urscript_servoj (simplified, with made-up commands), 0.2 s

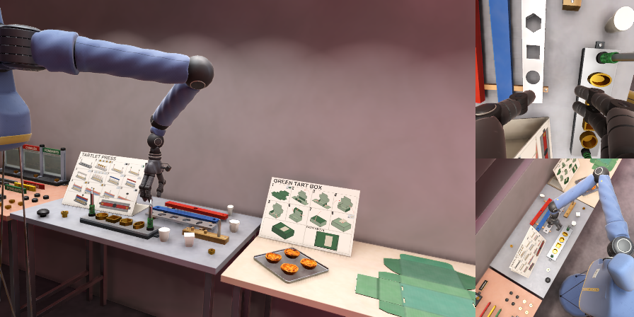R joints 89 66 -121 113 -62 -11 -36, 573 -466 935, -2 0 -100, -99 17 2, 66, tips 0 -45 177, 15 44 178, -15 43 178. Torso joints 925. Base. Camera -900 -1172 1419, 96 20 -17, 22 -97 7
servoj([1.5615, 1.1491, -2.1152, 1.9702, -1.0744, -0.2006, -0.6337])
rq_move(144)
set_thumb([0.000, -0.045, 0.177])
set_index([0.015, 0.044, 0.178])
set_middle([-0.015, 0.043, 0.178])
set_torso([0.925])
set_base([0.000, 0.000, 0.0000])

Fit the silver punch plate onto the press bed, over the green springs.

servoj([1.5841, 1.1825, -2.1496, 1.8937, -1.0422, -0.1671, -0.7384])
rq_move(143)
set_thumb([0.000, -0.046, 0.177])
set_middle([-0.015, 0.044, 0.178])
set_torso([0.919])
set_base([0.000, 0.000, 0.0003])
